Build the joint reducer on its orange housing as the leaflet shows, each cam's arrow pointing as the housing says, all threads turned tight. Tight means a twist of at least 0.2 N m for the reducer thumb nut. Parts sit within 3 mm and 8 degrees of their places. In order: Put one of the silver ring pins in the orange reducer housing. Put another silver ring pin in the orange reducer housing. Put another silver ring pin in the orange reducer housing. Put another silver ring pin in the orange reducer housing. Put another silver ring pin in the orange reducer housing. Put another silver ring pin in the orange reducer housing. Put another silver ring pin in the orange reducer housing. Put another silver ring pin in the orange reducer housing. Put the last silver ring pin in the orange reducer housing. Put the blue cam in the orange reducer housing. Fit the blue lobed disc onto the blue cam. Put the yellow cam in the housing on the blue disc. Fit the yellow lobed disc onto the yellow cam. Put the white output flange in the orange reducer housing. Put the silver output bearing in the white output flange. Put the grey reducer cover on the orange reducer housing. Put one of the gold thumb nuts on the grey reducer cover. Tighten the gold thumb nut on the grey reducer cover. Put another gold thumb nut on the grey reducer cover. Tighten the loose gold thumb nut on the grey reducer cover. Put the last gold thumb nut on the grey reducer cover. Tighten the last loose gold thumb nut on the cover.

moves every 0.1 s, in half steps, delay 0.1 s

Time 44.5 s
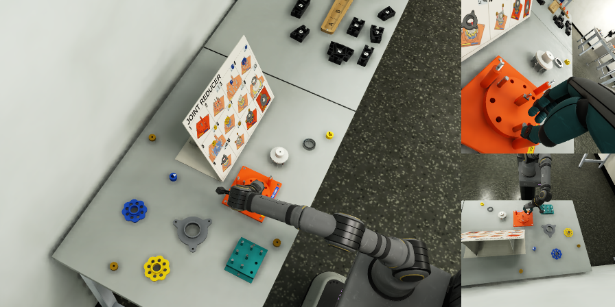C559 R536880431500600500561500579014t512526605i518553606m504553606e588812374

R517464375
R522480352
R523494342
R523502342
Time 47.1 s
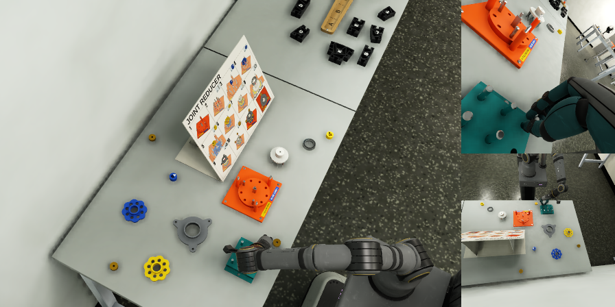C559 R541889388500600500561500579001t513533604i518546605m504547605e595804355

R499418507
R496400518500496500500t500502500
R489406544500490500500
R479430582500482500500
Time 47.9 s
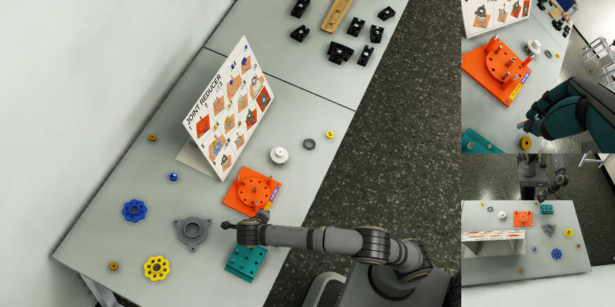C559 R537869403500600500552500586001t513533605i518547605m504547606e599799362

R462508647501468502500
R466522636501470502500
R474542607501476502500
R482562572
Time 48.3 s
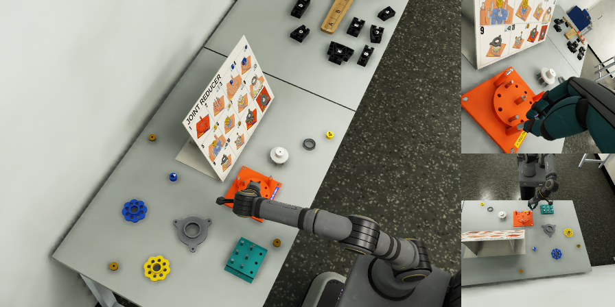C559 R531869426500600500537500593001t513533605i518547605m504547606e594804370

R491570536501492502500
R496566515
R500548504
R501528502
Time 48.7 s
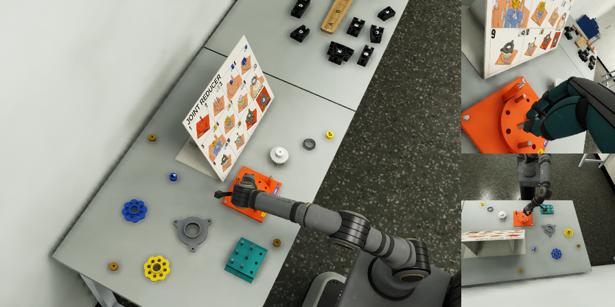C559 R529879435500600500531500595001t513533605i518547605m504547606e590809374

hold
hold
hold
hold
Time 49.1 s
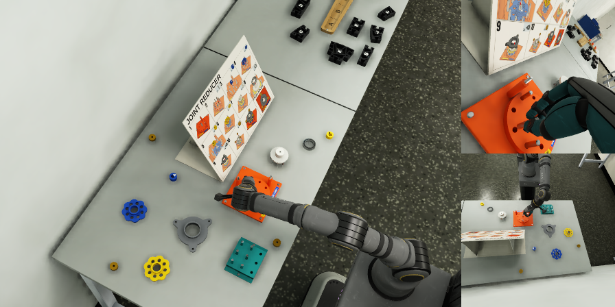C559 R529883435500600500530500595001t513533605i518547605m504547606e589810374

R499506498
R501510497
R501512497
R504512500
R504510503
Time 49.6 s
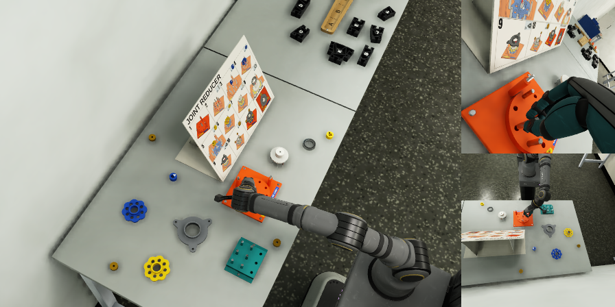C559 R529884435500600500530500595001t513533605i518547605m504547606e589810374

R504510504
R504510504
R504510504
R501510502
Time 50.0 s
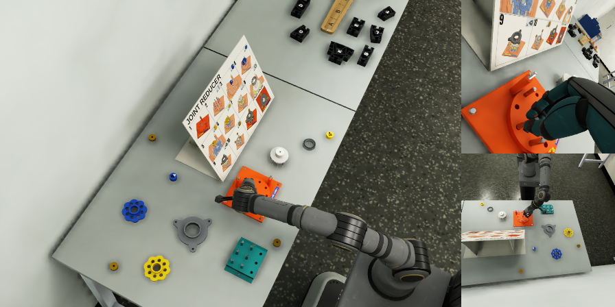C559 R530886435500600500530500595001t513533605i518547605m504547606e589810374

R498512501
R496512497
R496512497
hold
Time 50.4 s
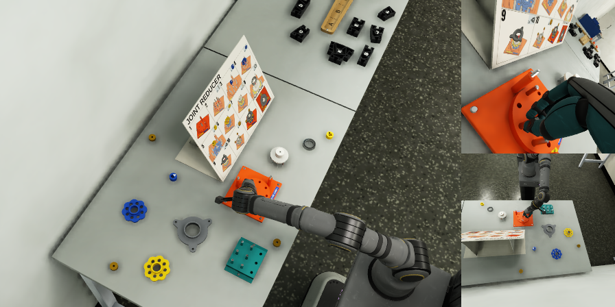C559 R530887435500600500530500595001t513533605i518547605m504547606e588811374

hold
hold
hold
Rt499502499
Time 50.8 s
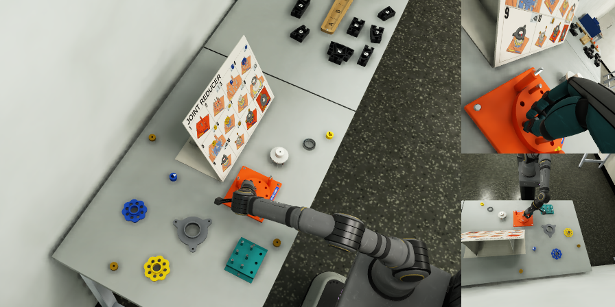C559 R529889435500600500530500595001t513533605i518547605m504547606e588812374

Rt500501500i500499500
Rt500499500i500501500m500501500
Rt500499500i500502500m500502500
Rt500498500i500503500m500503500
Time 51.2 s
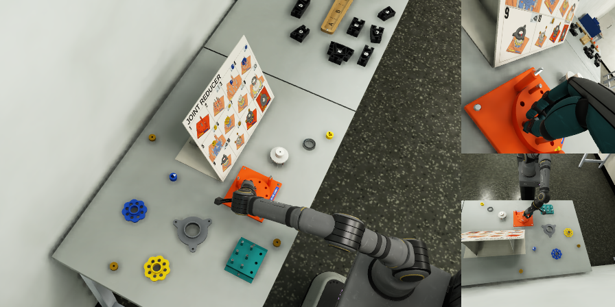C559 R529889435500600500530500595002t513532605i518547605m504548606e588812374

Rt500497500i500503500m500503500
Rt500494500i500505500m500505500
Ri500503500m500503500
hold
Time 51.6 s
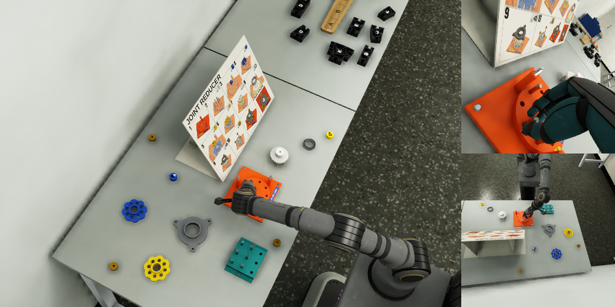C559 R529889435500600500530500595011t513528605i518552605m504552606e588812374

hold
R501498502i499500500
R501484502
R501466502
R500442500
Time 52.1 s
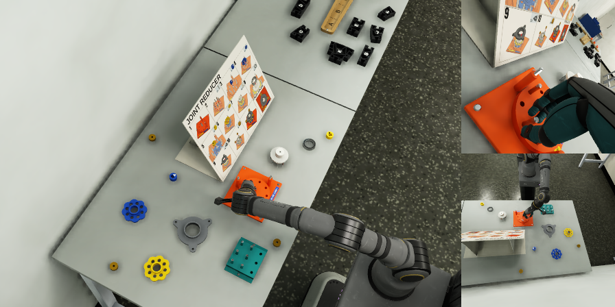C559 R529888435500600500530500595014t513526605i518553605m504553606e588812374

R500426491500496500500
R497428454500484500500
R496442412500468500500
R495466370500456500500
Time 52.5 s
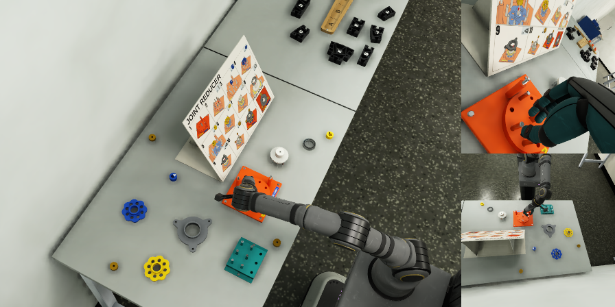C559 R529879433499600500529500596014t513526605i517553605m504553606e591807373

R495482348500448500500
R495494339499444498500
R493498335499442498500
R493500335499442498500
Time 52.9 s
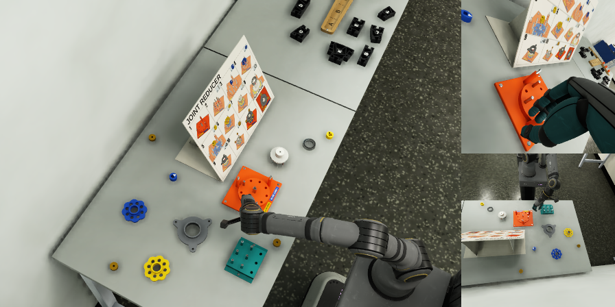C559 R528874412499600500503500600014t513526605i517553605m504553606e600798364

R494504337500444500500
R495522357500450500500
R498542385499460498500
R497564428497474499500e489510483
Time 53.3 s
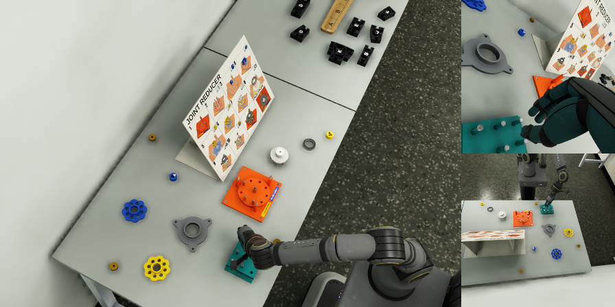C559 R527875389499600501476499597014t513526605i517553605m504553606e607794358

R500574464e478518487
R501570488e473520491
R501556497e478520491
R501534502
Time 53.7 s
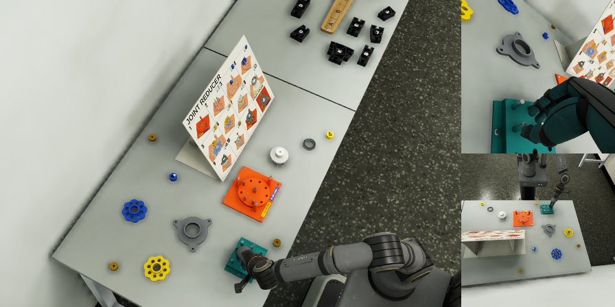C559 R526885377500600500462500593014t513526605i517553605m504553606e605796355

hold
hold
hold
R501500502
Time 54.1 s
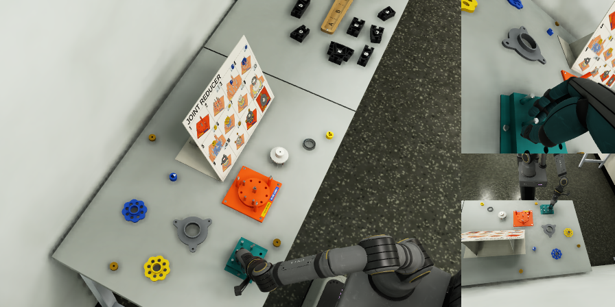C559 R526890377500600500462500593014t513526605i517553605m504553606e603797354

hold
Rt500506500i500495500m500494500
hold
Rt500506500i500495500m500494500
Rt500506500i500494500m500494500
Rt500506500i500494500m500494500
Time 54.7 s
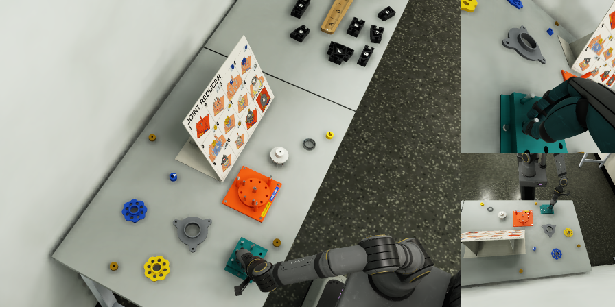C559 R526890377500600500462500593004t513531605i517548605m504547606e603797354

Rt500503499i500498499m500499499
Rt500503498
hold
R501492502m500499499
